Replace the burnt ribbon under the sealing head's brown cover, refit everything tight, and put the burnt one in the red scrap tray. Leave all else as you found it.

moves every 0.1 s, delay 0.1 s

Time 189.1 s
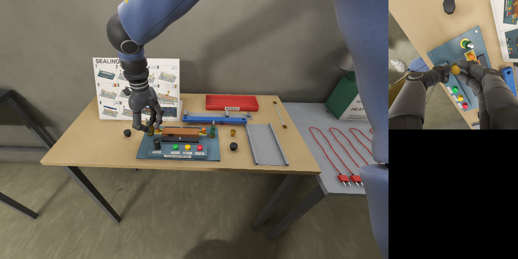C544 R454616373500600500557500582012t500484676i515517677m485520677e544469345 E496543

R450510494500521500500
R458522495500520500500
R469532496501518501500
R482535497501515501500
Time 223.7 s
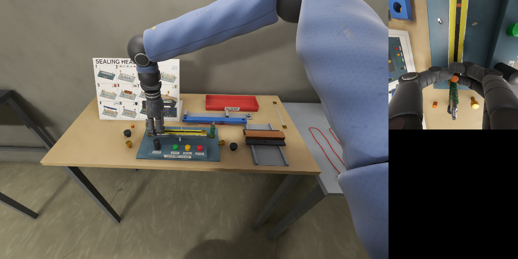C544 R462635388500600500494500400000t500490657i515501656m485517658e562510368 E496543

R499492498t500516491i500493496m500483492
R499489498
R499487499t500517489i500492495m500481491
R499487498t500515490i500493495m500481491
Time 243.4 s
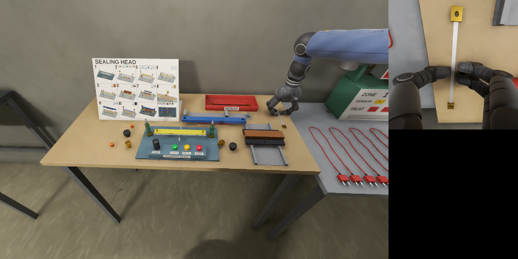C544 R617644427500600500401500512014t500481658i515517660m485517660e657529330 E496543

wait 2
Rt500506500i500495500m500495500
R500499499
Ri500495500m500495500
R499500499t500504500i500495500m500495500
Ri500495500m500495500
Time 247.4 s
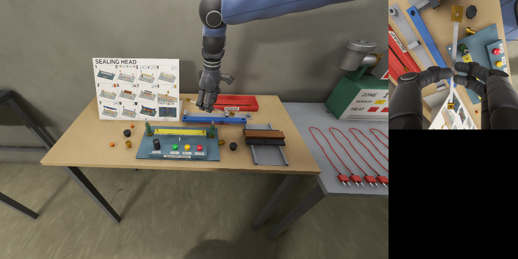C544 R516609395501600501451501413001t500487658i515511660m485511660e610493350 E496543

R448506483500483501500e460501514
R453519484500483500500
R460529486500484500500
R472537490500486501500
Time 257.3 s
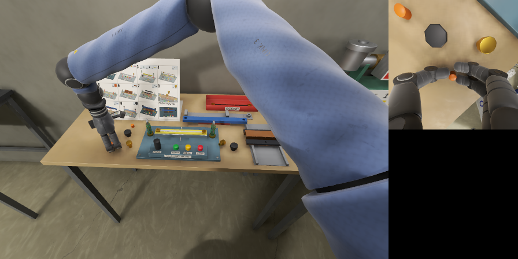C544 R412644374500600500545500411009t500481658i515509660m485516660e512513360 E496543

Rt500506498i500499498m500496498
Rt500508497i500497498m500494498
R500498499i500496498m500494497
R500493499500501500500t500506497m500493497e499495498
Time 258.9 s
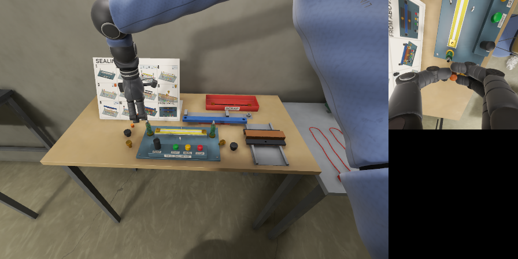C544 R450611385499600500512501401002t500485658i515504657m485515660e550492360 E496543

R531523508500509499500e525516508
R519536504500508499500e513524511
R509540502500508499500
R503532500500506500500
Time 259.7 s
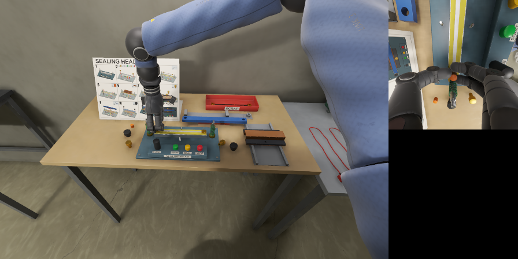C544 R463630388500600499494499400002t500485658i515503657m485515660e562504366 E496543

hold
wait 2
R498499499
hold
R498499499
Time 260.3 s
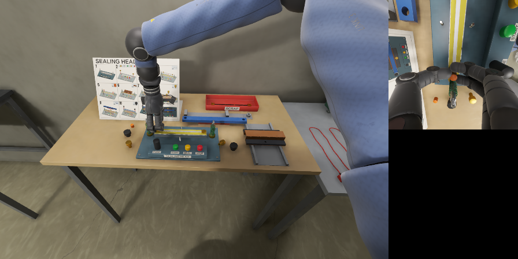C544 R462630388500600500495500400002t500485658i515503657m485515660e562504366 E496543

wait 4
R499500498
R499502497
R499504498
R500505499
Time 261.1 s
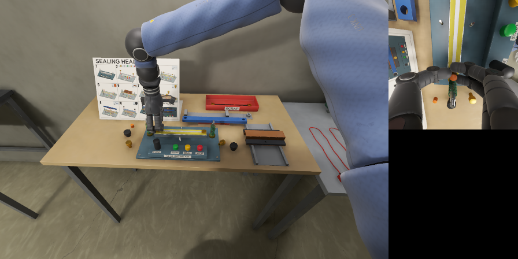C544 R462630387500600500495500400002t500485658i515503657m485515660e561505366 E496543

R500504499
R499503499
R499503499
R499502498
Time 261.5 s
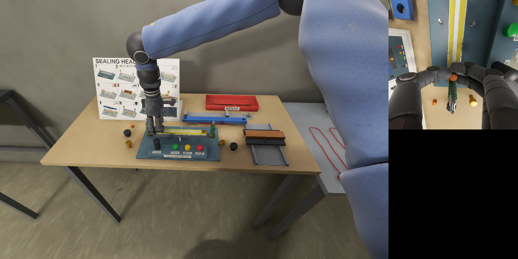C544 R462632387500600500495500400001t500485658i515503657m485515660e561506366 E496543

R499501499
R499500499
hold
hold
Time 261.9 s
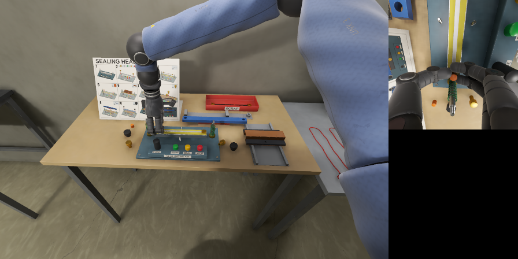C544 R462633387500600500495500400001t500485658i515503657m485515660e561507367 E496543

hold
Rt500504498m500492497
Rt500501499m500497499
Rt500499500i500501500m500501500
Rt500498500i500502500m500502500
Rt500497500i500504500m500504500
Rt500496500i500505500m500504500
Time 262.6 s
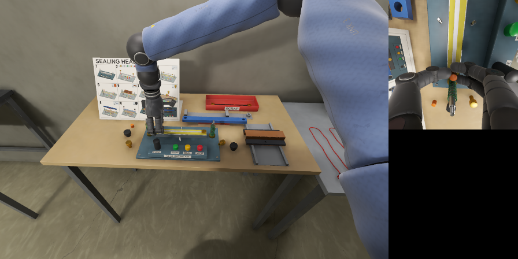C544 R462633387500600500495500400004t500484658i515504657m485517660e561507367 E496543

Rt500495500i500512502m500505500
Rt500498500m500501499
Ri500509502m500498499
Rm500497500
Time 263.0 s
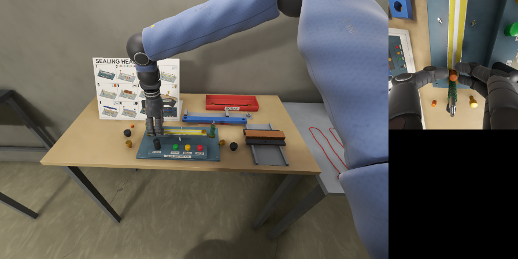C544 R462633387500600500495500400016t500479658i515514658m485521660e561507367 E496543

Ri500502501m500498500
R499498499i500501501
R499497499
R499494499
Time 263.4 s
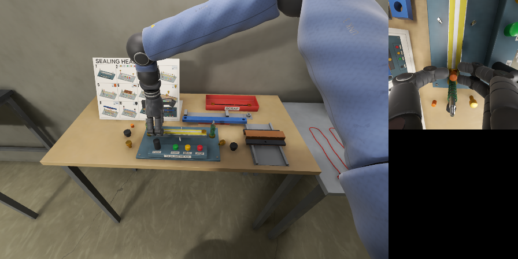C544 R462633387500600500495500400016t500480658i515518660m485519660e561507367 E496543

R499491498
R499488497
R497488495
R494491489e496494498
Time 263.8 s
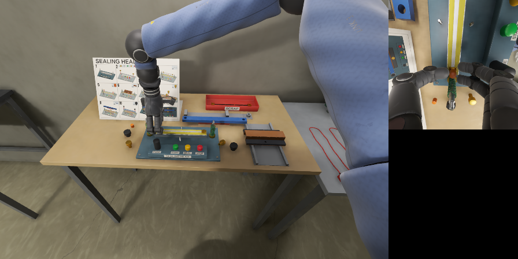C544 R462630387500600500495500400016t500480658i515518660m485519660e562505366 E496543

R492496485
R494502489
R497506495
R500507499
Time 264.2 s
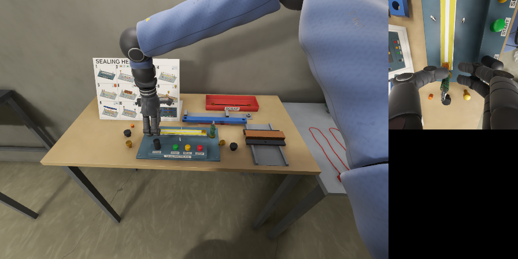C544 R460629383500600500495500400016t500480658i515518660m485519660e560503366 E496543

R500506499
R499507498t500499502
R499508498t500498503
R500509498t500498504
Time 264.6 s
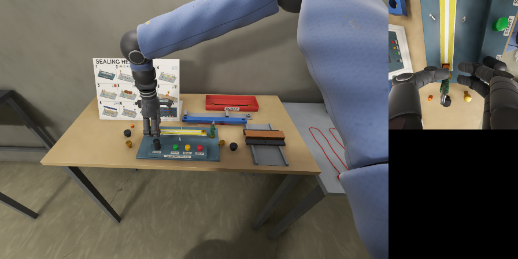C544 R460630383500600500494500400015t500481655i515518660m485519660e560504366 E496543

R500510497t500497505
Rt500497507
Rt500496508
hold
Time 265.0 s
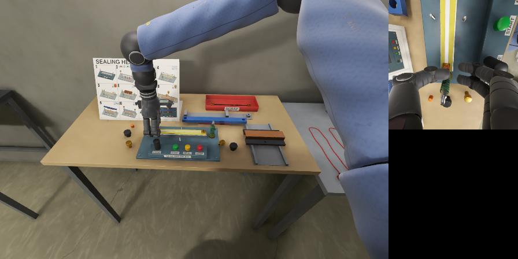C544 R460631384500600501494501400014t500482655i515518660m485519660e560505366 E496543

Rt500495509
Rt500494509
R499511497t500494509
R499512497t500493509
R499513497
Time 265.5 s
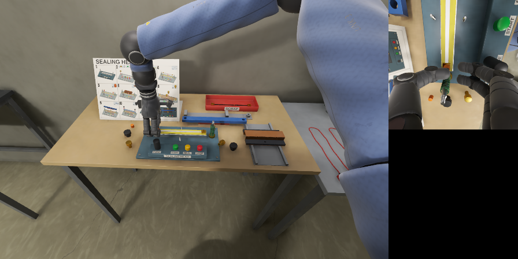C544 R460630384500600502494502400014t500482656i515518660m485519660e559505367 E496543

R499514496t500492510
Rt500491510
Rt500490511
hold
Rt500489511
R499513497t500485511i500503500m500503500
R499508497498501500500t500484511
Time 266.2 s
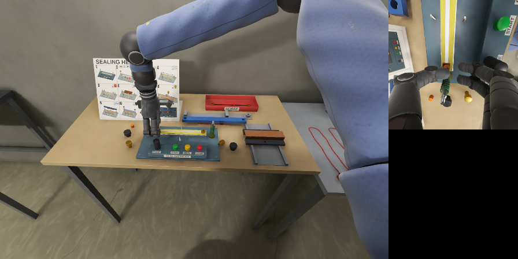C544 R459630384500600502494502400014t500482657i515518660m485519660e559505367 E496543

R499501497498503500500t500484511i500503500
R498486500498508500500t500484510
R495471503498513500500t500485508e500488495
R487464508498517500500t500495501
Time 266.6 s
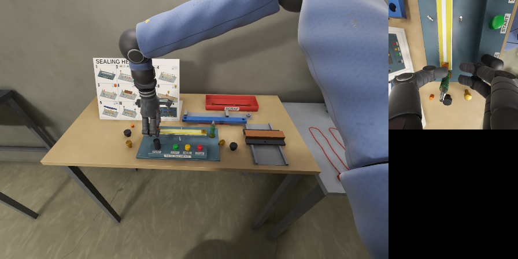C544 R459628383500600502489502401027t500472665i515521660m485521660e560504366 E496543

R478465512499520500500t500508494
R467481519500523499500t500511492e464493496
R459497524500524499500e451497496
R455510527500525500500e449511500
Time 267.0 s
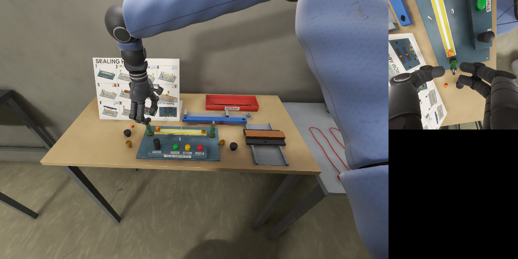C544 R451615388500600500461500408026t500473662i515522660m485522660e553498363 E496543

R457518527500525500500
R461525525501525500500t500501499
R464529523501524500500
R471533518501522500500
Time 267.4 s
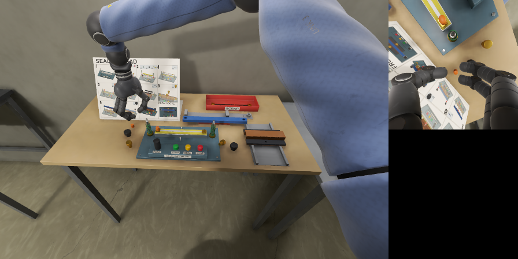C544 R434622400500600499431499428023t500477659i515522660m485522660e533506364 E496543

R479535512502520500500
R489529506502515500500
R496519501501510501500
R501508500501506501500
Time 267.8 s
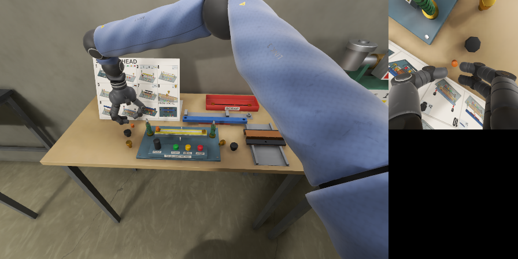C544 R425635406501600499413500450022t500477658i515522660m485522660e522519365 E496543

R501503499
hold
hold
R500505498e498503500
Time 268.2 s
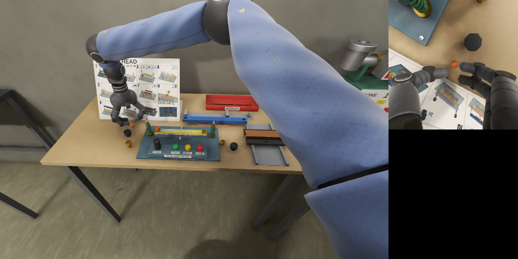C544 R425638406500600500411500455022t500477658i515522660m485522660e522522366 E496543

R501511497
R501514497
R501513498
R500508499
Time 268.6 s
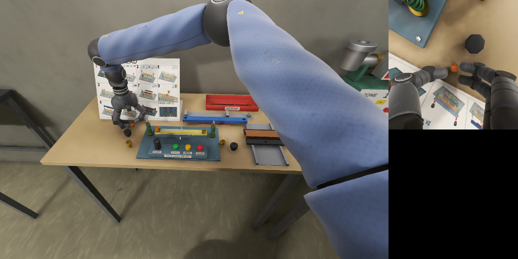C544 R425642405500600500411500455022t500477658i515522660m485522660e522523366 E496543

hold
hold
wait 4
R501499499
hold
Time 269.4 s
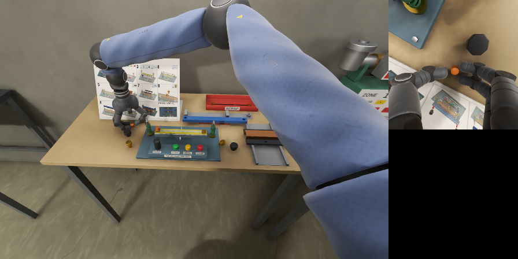C544 R425644405500600500411500455022t500477658i515521660m485521660e522525367 E496543

R500499499
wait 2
R499499499t500504500i500496500m500496500
R498499500i500495500m500495500
Rt500504500i500495500m500495500
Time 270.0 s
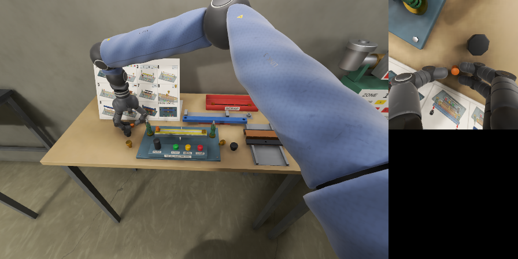C544 R425644405500600500411500455021t500478658i515521660m485521660e522525367 E496543

Rt500503500i500495500m500495500
Rt500503500i500495500m500495500
Rt500503500i500495500m500495500
Rt500498500i500501500m500495500
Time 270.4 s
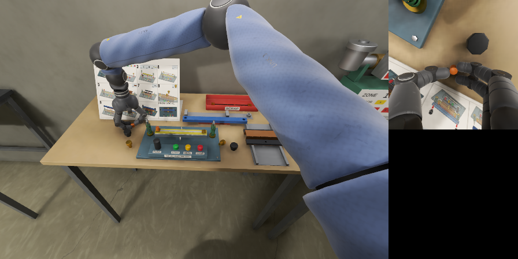C544 R425644406500600500411500455010t500482659i515515660m485515660e522525367 E496543

Ri500501500m500495500
Rm500495500
Rt500504499i500497499m500500499
Rt500507498i500494498m500499498
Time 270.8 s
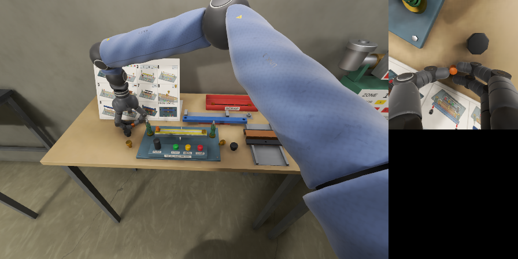C544 R425644406500600500411500455009t500481659i515515660m485509660e522525367 E496543

Rt500509496i500492497m500497497
R500498499
R500494499500499500500t500506497i500492496
R500486499500497500500i500491496m500498500
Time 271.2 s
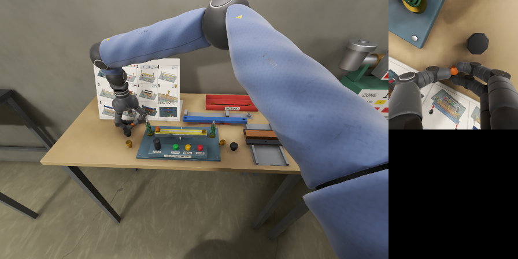C544 R425644406500600500411500455003t500485657i515514660m485506657e522525367 E496543

R502473498500494500500
R506463497500491500500
R515456495500488500500e515466494
R525456493500486500500e524464495
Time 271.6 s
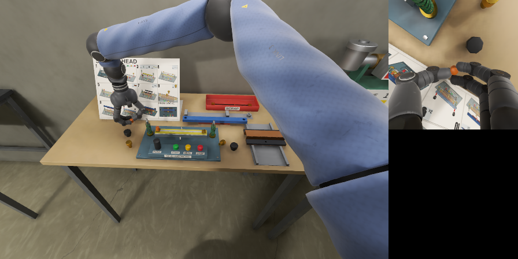C544 R426634405500600500415500448002t500485658i515514661m485504657e524518365 E496543

R535461491500486499500
R542469490500486499500
R547478488499486500500
R550484487499485500500
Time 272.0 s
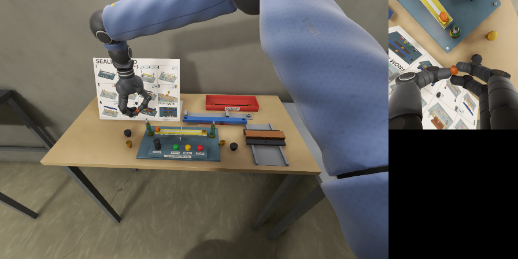C544 R439619402500600501427501432002t500485658i515514661m485504657e538504364 E496543

R551491487499485499500e548486497
R551494487499486499500e547486495
R551498486499486499500e548490495
R552500487500485499500e549493494
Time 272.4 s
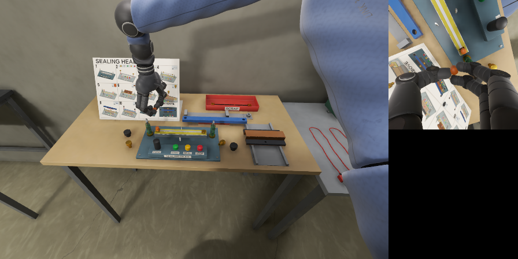C544 R460614397499600500443500418002t500485658i515514661m485504657e560496362 E496543

R552502487500485499500e548495493
R552502486499486500500e548496491
R551501487499486500500e547496489
R551503487499486499500
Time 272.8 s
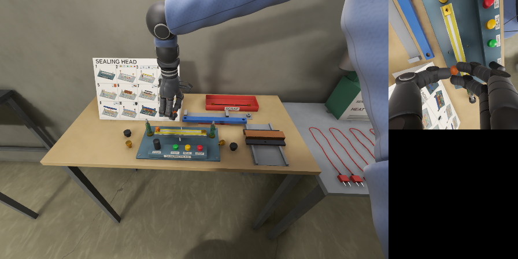C544 R483615392499600501462500408002t500485658i515514661m485504657e581493359 E496543

R549508487500486499500
R546514487500486499500
R536522490500487499500e530510495
R524528493499489499500e517514501
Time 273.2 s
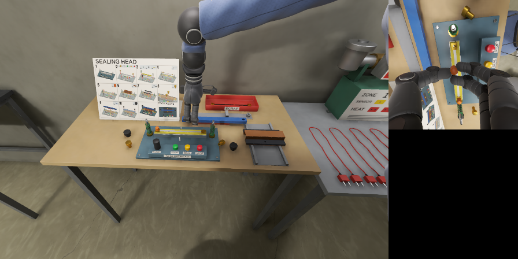C544 R503619387500600501482501402002t500485658i515514661m485504657e600493354 E496543

R511525496499493499500e507515505
R503517498500496500500t500505498i500490495e502511504
R499508499
R499501499500499500500
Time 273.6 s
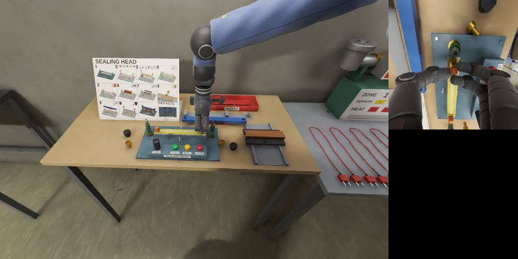C544 R510629385500600500494500400002t500485658i515514661m485504657e604498354 E496543

hold
hold
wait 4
R498498499
hold
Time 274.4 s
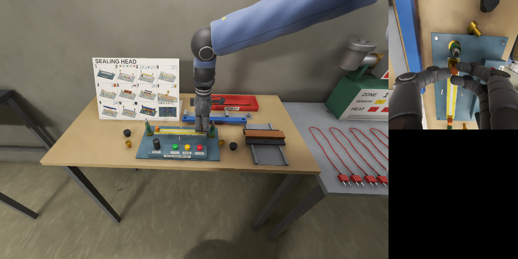C544 R510630385500600500494500400002t500485658i515514661m485504657e604498355 E496543

hold
hold
R500499499
R501501499
R500502499
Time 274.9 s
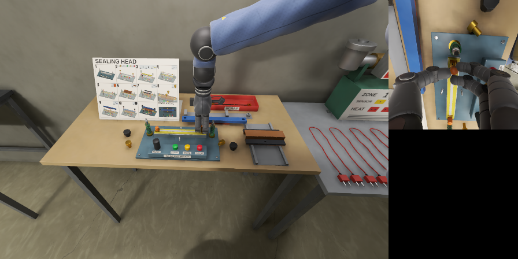C544 R510629385500600500494500400002t500485658i515514661m485504657e604498355 E496543

R500504499
R499504499
R499504499
R499498499
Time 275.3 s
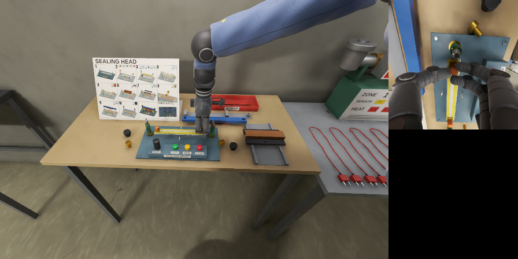C544 R510631385500600500494500400002t500485658i515514660m485504657e604499355 E496543

R500497499
hold
hold
hold
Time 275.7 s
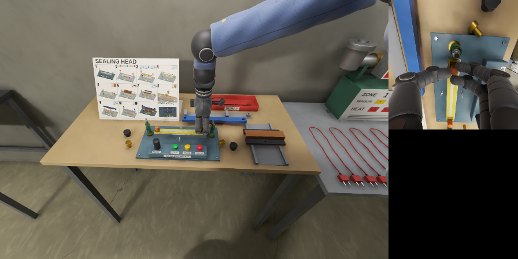C544 R510631385500600500494500400002t500485658i515513660m485504657e604499355 E496543

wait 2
R499499499
hold
R499500499
R498500499
R498500499
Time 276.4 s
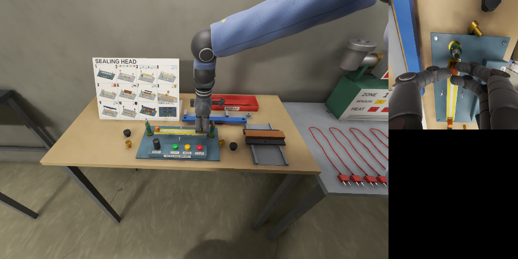C544 R510631385500600500494500400002t500485658i515513660m485504657e604499355 E496543

R499500498
hold
R500500498
R500500498
